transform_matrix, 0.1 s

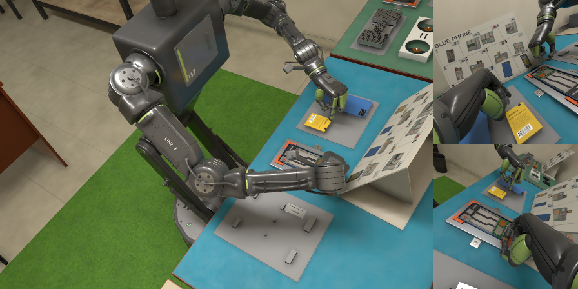R 499 -40 44, -26 -1 -97, -3 100 0, 2, tips 18 34 106, 18 58 108, 7 44 67, -10 41 61, -21 40 55. L 438 167 61, 28 -40 -87, -91 19 -37, 0, tips 21 -44 80, 18 -48 125, 6 -44 74, -10 -40 66, -22 -39 59. Base. Camera 750 -620 1010, -47 43 -77, 81 56 -18
right matrix: -0.965 -0.032 -0.262 0.499 -0.031 0.999 -0.007 -0.040 0.262 0.001 -0.965 0.044; gripper: 0.002; thumb: 0.018 0.034 0.106; index: 0.018 0.058 0.108; middle: 0.007 0.044 0.067; ring: -0.010 0.041 0.061; little: -0.021 0.040 0.055
left matrix: -0.316 -0.908 0.276 0.438 -0.895 0.189 -0.403 0.167 0.314 -0.375 -0.872 0.061; gripper: 0.000; thumb: 0.021 -0.044 0.080; index: 0.018 -0.048 0.125; middle: 0.006 -0.044 0.074; ring: -0.010 -0.040 0.066; little: -0.022 -0.039 0.059
base: 0.000 0.000 0.000

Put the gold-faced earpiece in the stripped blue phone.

right matrix: -0.967 -0.006 -0.254 0.504 -0.005 1.000 -0.002 0.000 0.254 -0.001 -0.967 0.032; gripper: 0.000; thumb: 0.018 0.037 0.105; index: 0.019 0.055 0.106; ring: -0.010 0.041 0.060
left matrix: -0.314 -0.908 0.277 0.438 -0.896 0.188 -0.402 0.167 0.313 -0.375 -0.873 0.061; middle: 0.006 -0.043 0.074; little: -0.022 -0.038 0.060
